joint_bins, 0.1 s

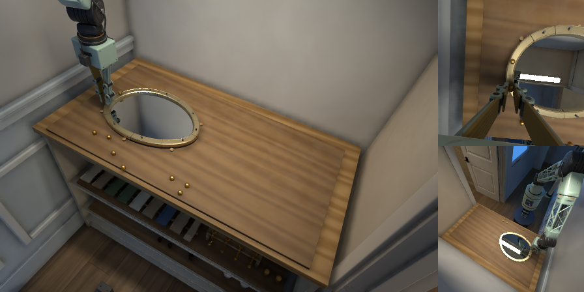R joints -21 47 97 0 36 23, 795 294 73, 0 0 -100, -2 -100 0, 15. Torso joints 142. Base. Camera 168 -455 817, 63 25 -73, 47 -88 10

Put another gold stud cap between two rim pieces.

128 128 128 128 127 128 13 128 128 128 128
